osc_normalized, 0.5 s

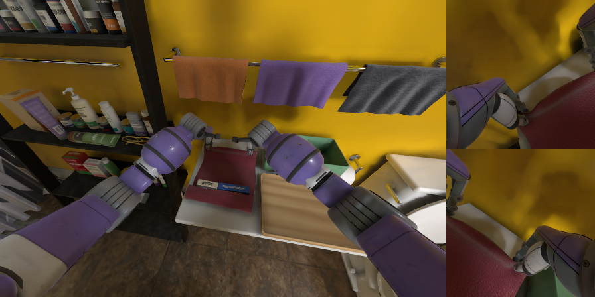R 657 -34 56, 5 0 -100, 100 0 5, 0, tips 15 36 125, 24 51 126, 7 53 127, -10 43 56. L 663 159 55, 5 0 -100, -100 -1 -5, 3, tips 15 -32 126, 24 -50 126, 7 -50 127, -10 -44 55. Base. Head 9 45. Camera 174 13 533, 70 11 -70, 16 -99 0

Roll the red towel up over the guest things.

[-0.068, 0.000, 0.093, -0.003, -0.065, -0.001, 1.00, 0.000, 0.000, 0.000, 0.000, 0.000, 0.000, 0.000, 0.000, 0.000, 0.000, 0.000, 0.000, -0.065, 0.003, 0.093, -0.003, -0.065, -0.008, 1.00, 0.000, 0.000, 0.000, 0.000, 0.000, 0.000, 0.000, 0.000, 0.000, 0.000, 0.000, 0.000, 0.000, 0.000, 0.000, 0.000, 0.000]
